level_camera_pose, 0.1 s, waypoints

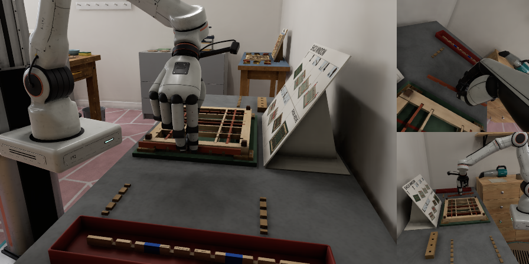R -21 258 647, 1 100 -2, -17 -2 -99, 1, tips 21 56 177, 34 77 179, 10 79 178, -14 58 81, -31 59 73. Camera 314, 0 34 94, 100 0 0
R495565412501600498483498401001t500500500i500500500m500500500r500500500l500500500

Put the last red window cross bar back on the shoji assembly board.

R495565412500600499482499402000t502517494i498490497m499492496r499502498l500501498
